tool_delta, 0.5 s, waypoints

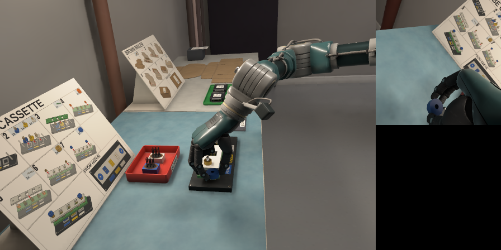R 21 384 575, 0 100 1, -99 0 -17, 22, tips 15 27 125, 24 64 125, 6 64 126, -10 40 59, -21 40 54. Base. Camera 1325, -4 42 91, 100 9 0

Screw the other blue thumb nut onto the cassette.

R429496477500500474485t501515496i499495499m500492497r499502497l500502498 B500500500
